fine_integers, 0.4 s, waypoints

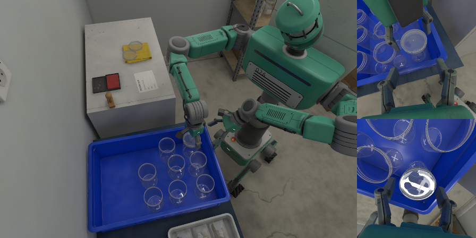R 541 -78 149, 0 0 -100, -25 -97 0, 88. L 463 -28 172, 55 -37 -75, -56 -83 0, 83. Base. Camera 932 238 1044, -38 -41 -83, -75 66 2
54106,-7812,14860,31162,-3921,5,8769,46293,-2809,17233,26431,-8041,9972,8258,0,0,0

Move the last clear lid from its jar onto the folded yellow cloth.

54065,-7792,14789,26861,-16243,33,8773,46306,-2810,17204,26431,-8040,9974,8262,4,0,0
